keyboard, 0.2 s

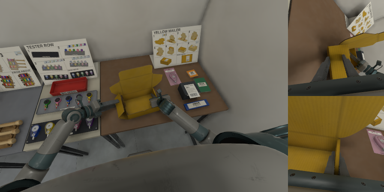R 70 742 476, -23 64 73, 95 0 30, 9. L -188 669 361, 64 53 56, 55 -82 16, 45. Base. Head -12 58. Camera 763, 0 85 53, 100 0 0

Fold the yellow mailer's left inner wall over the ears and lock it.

R> a1 x5 L> a17 f10 s4 i1 l3 B 0 0 0.1
